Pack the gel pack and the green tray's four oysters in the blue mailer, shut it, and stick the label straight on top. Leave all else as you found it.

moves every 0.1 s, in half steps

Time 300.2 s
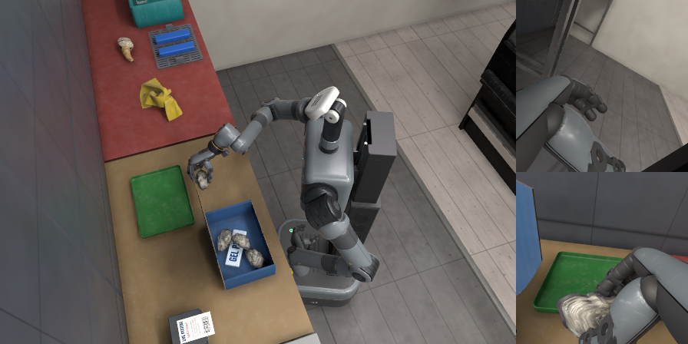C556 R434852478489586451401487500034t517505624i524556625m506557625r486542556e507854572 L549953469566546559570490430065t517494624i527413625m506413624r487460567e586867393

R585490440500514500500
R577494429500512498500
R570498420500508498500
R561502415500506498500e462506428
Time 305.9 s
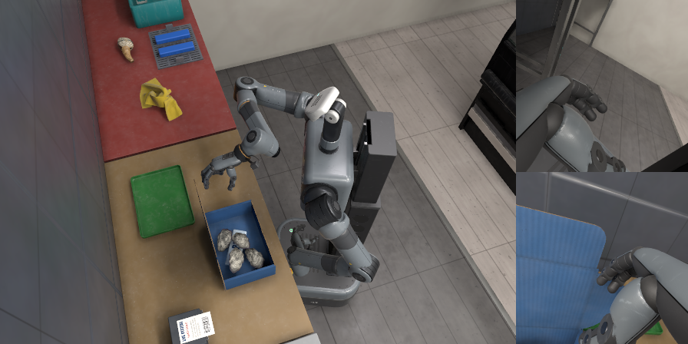C556 R456812450479591465402479503065t517506623i527587625m506587624r487540566e479802551 L549953469566546559570490430065t517494624i527413625m506413624r487460567e586867393

R433460571512488502500
R425470570514488500500
R423482571516490502500e520510542
R443512574519490506500
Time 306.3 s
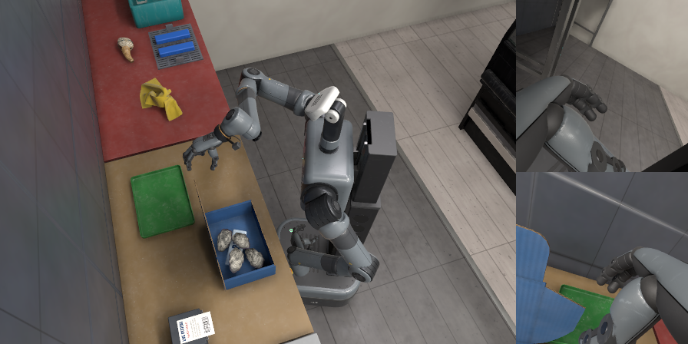C556 R440807466481595474403478492065t517506623i527587625m506587624r487540566e485802564 L549953469566546559570490430065t517494624i527413625m506413624r487460567e586866393

R472542578517490510500
R506562576514492512500
R527572565510494515500
R528558543508496511500
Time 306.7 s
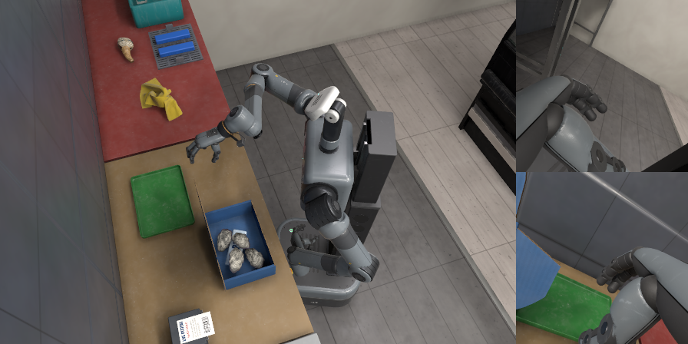C556 R441821482473595482406470484065t517506623i527587625m506587624r487540566e495810579 L549953469566546559570490430065t517494624i527413625m506413624r487460567e586866393

R521538523505498507500
R516530516505500505500
R514530516504500503500
R516530514503496504500e512586498
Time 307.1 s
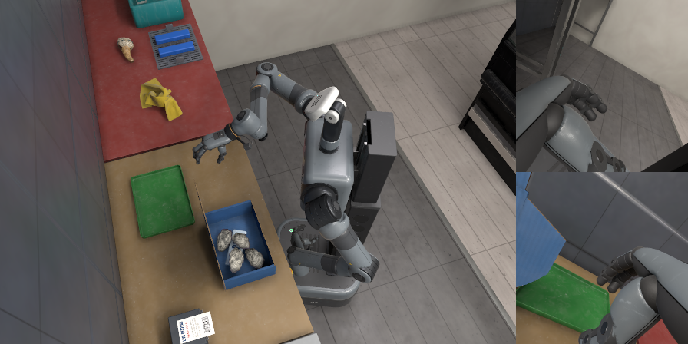C556 R445827485469594485408466482065t517506623i527587625m506587624r487540566e500814584 L549953469566546559570490430065t517494624i527413625m506413624r487460567e586866393

R518528514503496506500e506686451
R515530520503498506500e526736404
R511530525503502504500e547706385
R508520517e536610425
